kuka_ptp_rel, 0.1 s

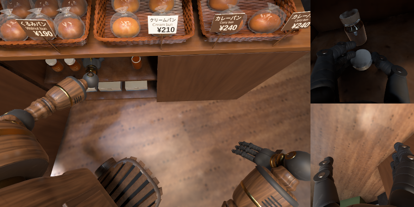R joints 26 0 88 0 -114 -90, 579 -237 549, 0 0 -100, 0 100 0, 126, tips 0 -75 145, 23 74 147, 0 74 147, -23 74 147. L joints -15 36 74 133 44 -2, 420 705 426, 48 79 -37, 74 -60 -32, 32, tips 0 28 144, 23 -22 146, 0 -22 146, -23 -30 147. Torso joints 469. Camera 311 55 1254, 19 21 -96, 74 -68 0

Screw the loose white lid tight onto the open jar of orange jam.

L: PTP_REL {A1 -0.46, A2 0.43, A3 1.03, A4 0.82, A5 0.60, A6 -0.48}
L: GRIP(34.1)
